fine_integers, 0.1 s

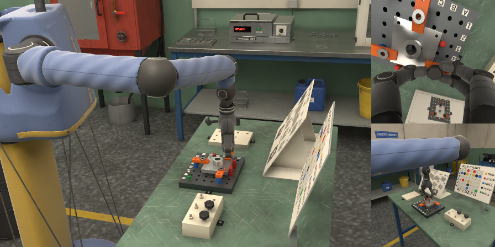R 771 -82 75, 1 0 -100, -6 100 0, 22, tips 0 -22 158, 15 21 160, -15 23 160. Base. Camera 871 -1678 945, -15 90 -42, 99 14 -6
77130,-8161,7461,-980,31296,-20,2172,0,-2218,15841,1517,2141,15984,-1517,2267,15974,0,0,0

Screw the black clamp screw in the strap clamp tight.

77124,-8253,7329,5551,30831,-41,722,0,-1778,15531,1517,1699,15821,-1517,1803,15789,-1,-2,0
